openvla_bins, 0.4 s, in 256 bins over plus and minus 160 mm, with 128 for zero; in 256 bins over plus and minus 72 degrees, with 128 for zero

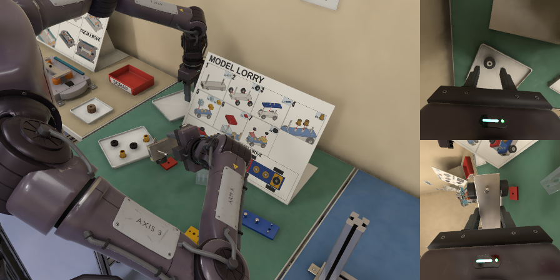R -98 11 1000, -53 -11 84, 26 92 28, 44. L -65 -164 1311, -5 75 66, -54 54 -64, 46. Base. Camera 807, 4 -74 -67

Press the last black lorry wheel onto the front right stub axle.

128 128 128 128 128 128 78 128 143 143 129 116 117 106 128 128 128
